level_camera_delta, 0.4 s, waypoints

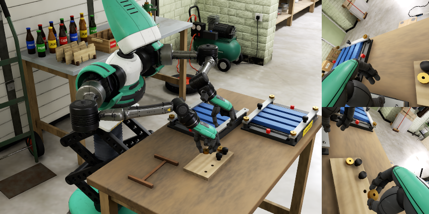R 166 852 1320, 0 100 -1, 99 0 11, 17, tips 15 32 124, 24 63 125, 6 64 125, -10 40 58, -21 40 53. L 258 859 1524, 2 100 0, -100 2 5, 34, tips 15 -22 124, 24 -71 125, 6 -71 125, -10 -40 66, -22 -39 60. Base. Camera 940, 0 45 89, 100 0 0

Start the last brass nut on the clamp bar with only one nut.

R442466502501467500485t502517495i498491497m500491496r500501499l500501498 L485508424500467501501t500500500i500500499m500500500r500500500l500500500 B500500500
